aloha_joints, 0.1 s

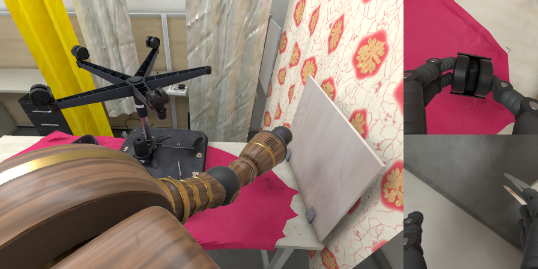R joints -2 147 114 -36 67 104, 435 -371 549, 0 0 -100, 0 100 0, 126, tips 0 -75 145, 23 74 147, 0 74 147, -23 74 147. L joints 48 5 39 -13 -76 149, 736 353 106, 17 28 -94, 87 -49 1, 40, tips 0 29 144, 23 -26 146, 0 -28 146, -23 -77 145. Torso joints 831. Camera 108 63 814, 51 56 -65, 74 -67 0
[0.839, 0.080, 0.673, -0.225, -1.325, 2.608, 0.31, 0.000, 0.029, 0.144, 0.023, -0.026, 0.146, 0.000, -0.028, 0.146, -0.023, -0.077, 0.145, -0.042, 2.559, 1.998, -0.635, 1.173, 1.819, 1.00, 0.000, -0.075, 0.145, 0.023, 0.074, 0.147, 0.000, 0.074, 0.147, -0.023, 0.074, 0.147, 0.831]

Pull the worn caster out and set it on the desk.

[0.824, 0.064, 0.637, -0.225, -1.279, 2.631, 0.20, 0.000, -0.003, 0.131, 0.023, -0.004, 0.139, 0.000, -0.001, 0.136, -0.023, -0.078, 0.145, -0.041, 2.558, 1.999, -0.636, 1.174, 1.820, 1.00, 0.000, -0.075, 0.145, 0.023, 0.074, 0.147, 0.000, 0.074, 0.147, -0.023, 0.074, 0.147, 0.831]
